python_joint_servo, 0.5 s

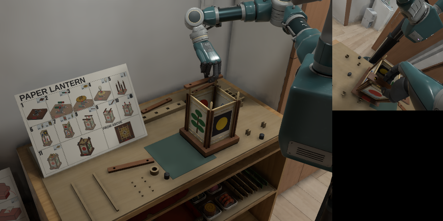R joints 107 59 -111 93 132 -100 -119, 434 -256 256, 1 3 -100, -87 48 0, 15, tips 15 30 124, 23 59 125, 6 59 125, -10 42 56, -22 42 51. Torso joints 699. Base. Camera 49 780 881, 39 -71 -58, -88 -48 0
arm.servo_j([1.867, 1.025, -1.941, 1.615, 2.297, -1.746, -2.077])
arm.gripper.move(0.015)
arm.move_thumb(0.015, 0.030, 0.124)
arm.move_index(0.023, 0.059, 0.125)
arm.move_middle(0.006, 0.059, 0.125)
arm.move_ring(-0.010, 0.042, 0.056)
arm.move_little(-0.022, 0.042, 0.051)
torso.move(0.699)
base.move(0.000, 0.000, 0.000)

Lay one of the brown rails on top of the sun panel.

arm.servo_j([1.843, 1.025, -1.942, 1.616, 2.283, -1.727, -2.087])
arm.gripper.move(0.000)
arm.move_thumb(0.017, 0.050, 0.117)
arm.move_index(0.022, 0.049, 0.121)
arm.move_middle(0.006, 0.049, 0.121)
arm.move_ring(-0.010, 0.043, 0.056)
arm.move_little(-0.021, 0.041, 0.052)
